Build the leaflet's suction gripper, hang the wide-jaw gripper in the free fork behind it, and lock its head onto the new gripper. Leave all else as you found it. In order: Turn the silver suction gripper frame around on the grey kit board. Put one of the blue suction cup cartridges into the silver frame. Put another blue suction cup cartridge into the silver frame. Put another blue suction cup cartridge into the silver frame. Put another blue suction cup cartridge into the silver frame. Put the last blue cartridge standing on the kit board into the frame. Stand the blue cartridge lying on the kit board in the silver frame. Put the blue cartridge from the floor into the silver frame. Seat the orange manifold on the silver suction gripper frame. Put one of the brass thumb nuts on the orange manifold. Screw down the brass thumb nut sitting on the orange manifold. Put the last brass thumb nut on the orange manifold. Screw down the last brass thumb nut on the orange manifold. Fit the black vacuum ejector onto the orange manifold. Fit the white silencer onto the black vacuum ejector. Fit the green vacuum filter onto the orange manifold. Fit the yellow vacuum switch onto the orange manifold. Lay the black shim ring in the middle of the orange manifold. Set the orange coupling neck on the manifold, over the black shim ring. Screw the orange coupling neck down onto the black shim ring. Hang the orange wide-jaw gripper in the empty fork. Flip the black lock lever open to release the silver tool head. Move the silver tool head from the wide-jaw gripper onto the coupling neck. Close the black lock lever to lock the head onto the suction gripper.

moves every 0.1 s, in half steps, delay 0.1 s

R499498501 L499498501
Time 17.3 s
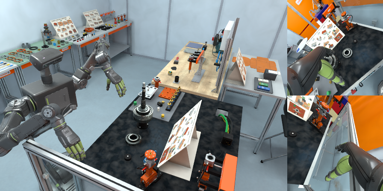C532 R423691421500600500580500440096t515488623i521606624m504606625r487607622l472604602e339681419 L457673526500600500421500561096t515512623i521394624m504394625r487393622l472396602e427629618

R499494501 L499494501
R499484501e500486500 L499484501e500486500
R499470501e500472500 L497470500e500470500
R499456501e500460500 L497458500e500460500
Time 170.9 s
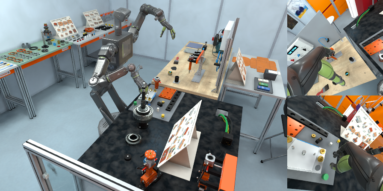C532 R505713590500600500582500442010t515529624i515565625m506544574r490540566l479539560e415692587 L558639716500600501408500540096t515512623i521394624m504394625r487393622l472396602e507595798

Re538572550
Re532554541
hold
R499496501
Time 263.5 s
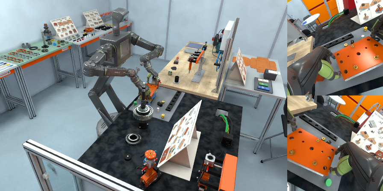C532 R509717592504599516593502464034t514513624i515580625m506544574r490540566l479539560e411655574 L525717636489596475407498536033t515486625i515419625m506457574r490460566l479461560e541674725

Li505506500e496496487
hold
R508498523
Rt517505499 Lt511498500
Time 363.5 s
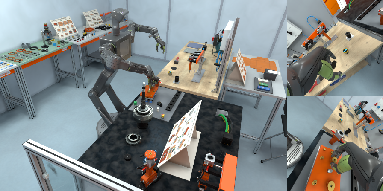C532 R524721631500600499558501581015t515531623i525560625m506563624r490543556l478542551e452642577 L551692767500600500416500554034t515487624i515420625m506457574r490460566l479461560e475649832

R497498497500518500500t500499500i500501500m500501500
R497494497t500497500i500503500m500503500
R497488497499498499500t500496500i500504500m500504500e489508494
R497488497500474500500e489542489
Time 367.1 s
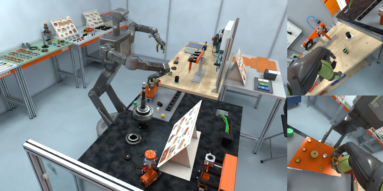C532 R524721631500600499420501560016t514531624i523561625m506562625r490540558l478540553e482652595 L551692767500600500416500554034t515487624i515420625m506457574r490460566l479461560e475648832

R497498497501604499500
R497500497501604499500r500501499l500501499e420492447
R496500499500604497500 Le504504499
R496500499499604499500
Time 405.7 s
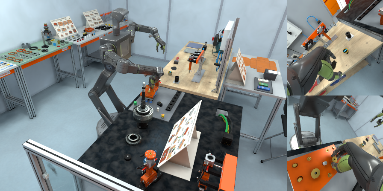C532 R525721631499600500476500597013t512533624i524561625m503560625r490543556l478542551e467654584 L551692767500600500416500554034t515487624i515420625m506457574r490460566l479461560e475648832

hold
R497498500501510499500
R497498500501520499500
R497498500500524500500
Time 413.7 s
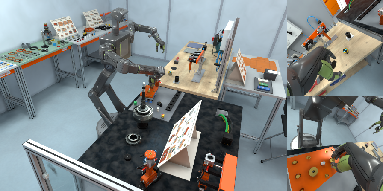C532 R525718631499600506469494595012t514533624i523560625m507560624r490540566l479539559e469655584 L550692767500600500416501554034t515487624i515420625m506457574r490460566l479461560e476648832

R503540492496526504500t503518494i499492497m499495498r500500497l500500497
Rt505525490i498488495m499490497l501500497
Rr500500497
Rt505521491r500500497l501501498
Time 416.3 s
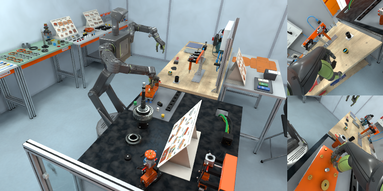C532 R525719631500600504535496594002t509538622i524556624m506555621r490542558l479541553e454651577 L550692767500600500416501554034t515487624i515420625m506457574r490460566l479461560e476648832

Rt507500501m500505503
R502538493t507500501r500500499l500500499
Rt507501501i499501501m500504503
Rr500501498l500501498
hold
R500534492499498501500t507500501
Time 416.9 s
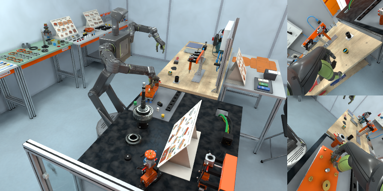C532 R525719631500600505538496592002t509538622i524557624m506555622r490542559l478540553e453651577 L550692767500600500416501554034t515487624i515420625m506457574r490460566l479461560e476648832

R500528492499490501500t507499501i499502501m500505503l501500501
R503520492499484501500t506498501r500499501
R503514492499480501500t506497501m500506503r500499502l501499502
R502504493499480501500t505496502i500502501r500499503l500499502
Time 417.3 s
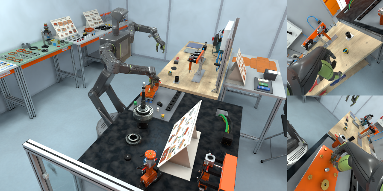C532 R525719631499600505532496595003t510538622i524558624m506555622r490542558l479541553e454652577 L550692767500600500416500554034t515487624i515420625m506457574r490460566l479461560e476648832

R502496493500480500500l500499502
R500488494500480500500t501496501i500501500m500504502r500500502
R500480497497482500500t500494500i499504499m500506501r500500502l500500502e515486507
R499476499496482499500t500491501i499507500m500508501r500499503l500500503e515482507
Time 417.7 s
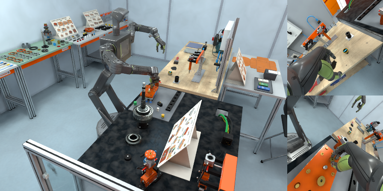C532 R525718630498600504519496598011t515535624i524561626m506560624r490541561l479540555e457653578 L551692767500600500416500554034t515487624i515420625m506457574r490460566l479461560e475648832

R497476500494482500500t500490500i500509500m500508500r500499503
R497480500496484501500
R497486500497486500500t500497500r500500502l501500501
R497492500
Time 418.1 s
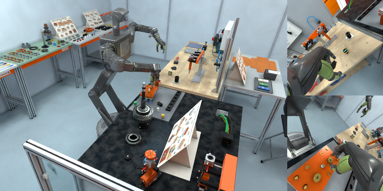C532 R525713630498600501504500600030t515525624i524569625m506570625r490540565l478539559e460649580 L551692767500600500416500554034t515487624i515420625m506457574r490460566l479461560e475648832

R499496499500496500500
hold
hold
R497482500
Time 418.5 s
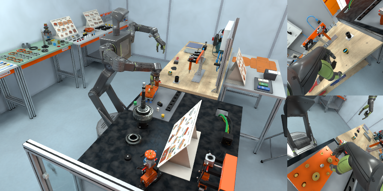C532 R525712630498600500500500600031t515524625i524570625m506570625r490540566l479539559e461649580 L551692767500600500416500554034t515487624i515420625m506457574r490460566l479461560e475648832

R500466494500504500500
R512466469499520499500
R525480440499538499500e476488490
R534496417499550499500e472494488
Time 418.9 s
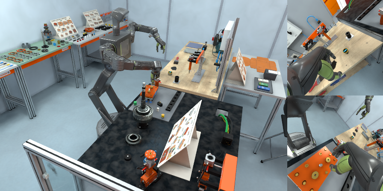C532 R527707627498600500506500600031t515524625i524570625m506570625r490540566l479539559e460647580 L551692767500600500416500554034t515487624i515420625m506457574r490460566l479461560e475648832

R539510406499556499500e476504490
R541524404500558497500e480510491
R539534409500558497500
R534548417499556499500
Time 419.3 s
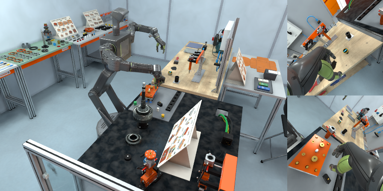C532 R534708611499600500540500592031t515524625i524570625m506570625r490540566l479539559e455648578 L551692767500600500416500554034t515487624i515420625m506457574r490460566l479461560e475648832

R528560431496552499500
R516560459497540497500
R506550483499524499500
R500526497499510499500
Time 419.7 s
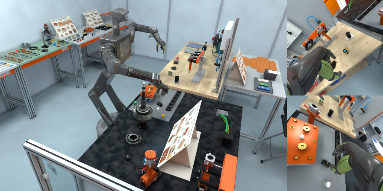C532 R541720594499600500574500567031t515524625i524570625m506570625r490540566l479539559e454652577 L551692766500600500416500554034t515487624i515420625m506457574r490460566l479461560e475648832

R499508501
hold
hold
hold
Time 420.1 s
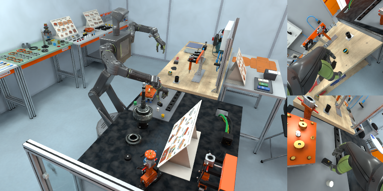C532 R542724593500600500577500563031t515524625i524570625m506570625r490540566l479539559e453654577 L551692767500600500416500554034t515487624i515420625m506457574r490460566l479461560e475648832

hold
hold
R499498501
hold
hold
R499498501
Re503494500
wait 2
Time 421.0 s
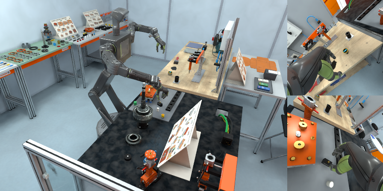C532 R542724594500600500577500564031t515524625i524570625m506570625r490540566l479539559e454653577 L551692767500600500416500554034t515487624i515420625m506457574r490460566l479461560e475648832

R497514500
R497534500
R497546500
R496546499t500502500
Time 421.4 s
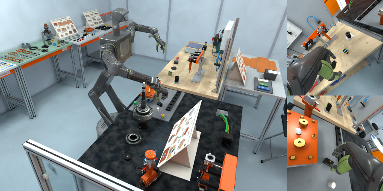C532 R542728594500600500577500564031t515524625i524570625m506570625r490540566l479539559e454655577 L551692767500600500416500554034t515487624i515420625m506457574r490460566l479461560e475648832

R496536499t501508499i500498500m500498500r500500499
R499524499t500502500r499500500
R500510500t501508498i499496499m500497499r500500499
Rt500497500i500499500m500499500r500500501
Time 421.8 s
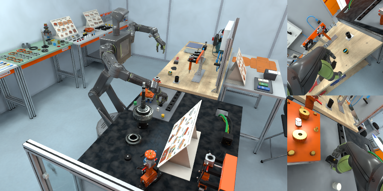C532 R542736593500600500577500564025t515528624i524568625m506569625r490540566l479539559e456660578 L551692767500600500416500554034t515487624i515420625m506457574r490460566l479461560e475648832

hold
R497498500t500501501i500497501m500497501
Rt500503500
Rt500504500i500495500m500496500
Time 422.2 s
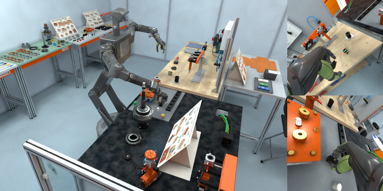C532 R542737593500600500577500564023t515528624i524566626m506566625r490540566l479539559e456660578 L551692767500600500416500554034t515487624i515420625m506457574r490460566l479461560e475648832

Rt500504500i500494500m500495500
Ri500494500m500495500
Rt500499500i500500499m500498500
Rt501509497i499496498m500497498r500500499
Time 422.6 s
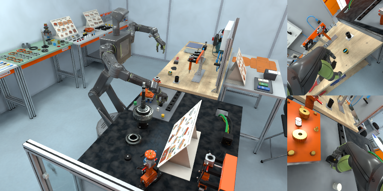C532 R542736593500600500577500564017t515530625i524562626m506562626r490540566l479539559e456660578 L551692767500600500416500554034t515487624i515420625m506457574r490460566l479461560e475648832

Rt502518494i499492497m500494496r500500497l500500497
Rt502524491i498488496m500491495
Rt502522492r500500497
Rr500500497l501500498
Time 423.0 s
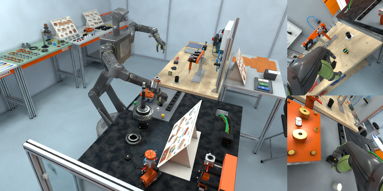C532 R542737593500600500577500564015t515532624i524562625m506562625r490540564l479539557e456660578 L551692767500600500416500554034t515487624i515420625m506457574r490460566l479461560e475648832

Rt502521493r500500497l501501498
Rr500500497l501501498
Rr500500497l500500498
hold
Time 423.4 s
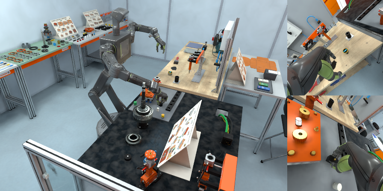C532 R542737593500600500577500564015t515532624i523562625m506562625r490540560l479540554e456660578 L551692767500600500416500554034t515487624i515420625m506457574r490460566l479461560e475648832

R499490501500496500500r500501497l500500498
R499476501500490500500e507486502
R497462503501472499500
R496452504500448500500r499501499l500501499
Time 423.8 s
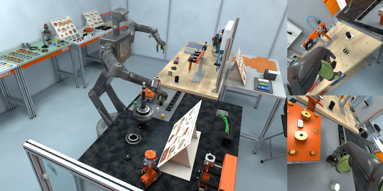C532 R542733594500600500573500568015t515532624i523562625m506562625r491541557l479540552e456659578 L551692767500600500416500554034t515487624i515420625m506457574r490460566l479461560e475648832

R493450510500430500500
R491448517501424501500
R490452524501424501500r500502499l500501499e558488530
R487454530501422501500e556482535
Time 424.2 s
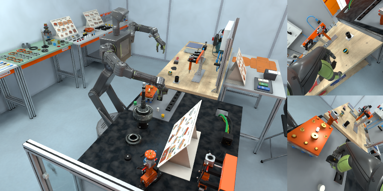C532 R541723596500600500531500595015t515532624i523562625m506562625r490541557l478541551e463658582 L551692766500600500416500554034t515487624i515420625m506457574r490460566l479461560e475647832

R483456534501422501500e553486535
R481460535500422500500e546486533
R480466536500422500500e545484535
R480468539501424501500e542482535
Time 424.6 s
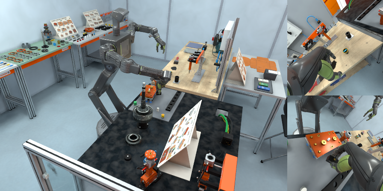C532 R537715604501600500474500596015t515532624i523562625m506562625r490543556l478542551e474655588 L551692767500600500416500554034t515487624i515420625m506457574r490460566l479461560e475648832

R480474542500424503500e539484534
R477480545499422501500e535484530
R477480545500424500500e524484524
R477484545501426501500e521484524
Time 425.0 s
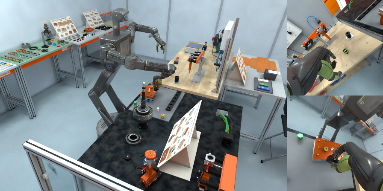C532 R533710613500600500425500566014t515532624i523562625m506562625r490543556l478542551e481651594 L551692767500600500416500554034t515487624i515420625m506457574r490460566l479461560e475648832

R480498536501438501500
R486512522500458500500
R491518508500478500500
R496508501
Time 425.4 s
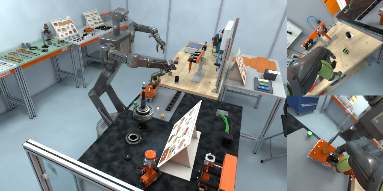C532 R530711620500600500405500532014t515532624i523562625m506562625r490543556l478542551e485649598 L551692767500600500416500554034t515487624i515420625m506457574r490460566l479461560e475648832

R497500500
hold
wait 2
R497504500497502500500
R496510501494506500500
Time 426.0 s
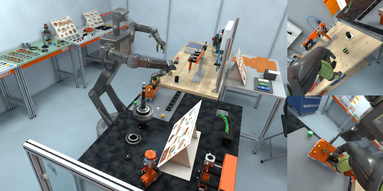C532 R530712620500600500405500531014t515532624i523562625m506562625r490543556l478542551e485650598 L551692767500600500416500554034t515487624i515420625m506457574r490460566l479461560e475648832

R496512501493506501500
R497512500494506503500
R497512500497504500500
R497512500
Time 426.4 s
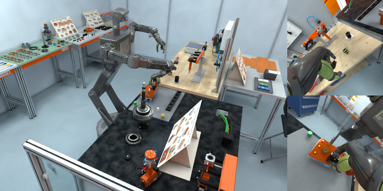C532 R530714621499600496406500535014t515532624i523562625m506562625r490543556l478542551e486651599 L551692767500600500416500554034t515487624i515420625m506457574r490460566l479461560e475648832

R496512499
R496510499
R497506500
hold
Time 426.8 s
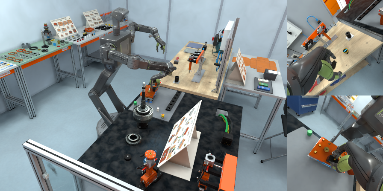C532 R530717621499600495406501535014t515532624i523562625m506562625r490543556l478542551e486653599 L551692767500600500416500554034t515487624i515420625m506457574r490460566l479461560e475648832

hold
hold
hold
Rt501511497i499494499m500495499
Rt500501500i500499500m500499500
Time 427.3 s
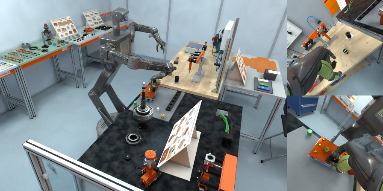C532 R530718621499600495406501535015t515532624i523562625m506562625r490543556l478542551e486653599 L551692767500600500416500554034t515487624i515420625m506457574r490460566l479461560e475648832

Rt500498500i500502500m500502500
Rt500497500i500504500m500504500
Rm500503499
Ri500502500
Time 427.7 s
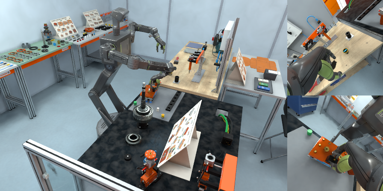C532 R530718621499600496406501535021t515529624i523565626m507565625r490543556l478542551e486653599 L551692767500600500416500554034t515487624i515420625m506457574r490460566l479461560e475648832

R497498497t500499500r500498504l500498504
Rt500499500m500501501r500499504l500499503
Ri500501500r500498507l501498505
R497496500t500499500r500500504l500499502
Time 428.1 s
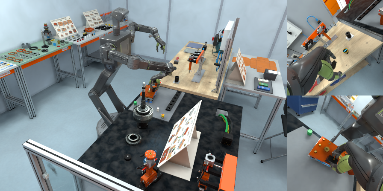C532 R530718621499600496406501535023t515528624i523566626m507567625r490542559l478541554e486653599 L551692767500600500416500554034t515487624i515420625m506457574r490460566l479461560e475648832

R497494500r500500503l500500502
R497488500r500500502l500500502
R497484497r500500502
R497482497
